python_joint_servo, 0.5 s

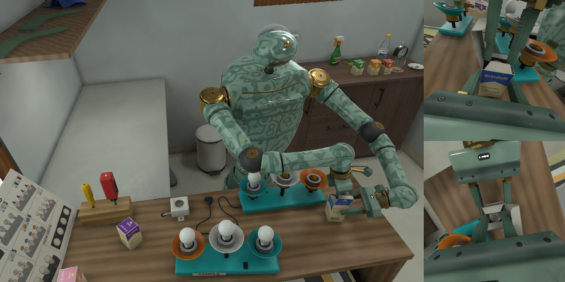R joints 85 -4 -76 72 -143 103 151, 514 116 112, 9 21 -97, 93 -36 0, 29. L joints 71 30 -74 50 -78 110 -142, 521 131 64, -41 -83 -37, -90 44 -1, 55. Torso joints 278. Base. Camera 1064 -539 949, -76 22 -61, 31 95 -3
right.servo_j([1.475, -0.069, -1.327, 1.250, -2.494, 1.804, 2.633])
right.gripper.move(0.029)
left.servo_j([1.246, 0.516, -1.297, 0.872, -1.357, 1.914, -2.481])
left.gripper.move(0.055)
torso.move(0.278)
base.move(0.000, 0.000, 0.000)

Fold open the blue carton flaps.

right.servo_j([1.462, -0.051, -1.312, 1.280, -2.500, 1.784, 2.649])
left.servo_j([1.246, 0.515, -1.297, 0.872, -1.358, 1.913, -2.482])
left.gripper.move(0.052)
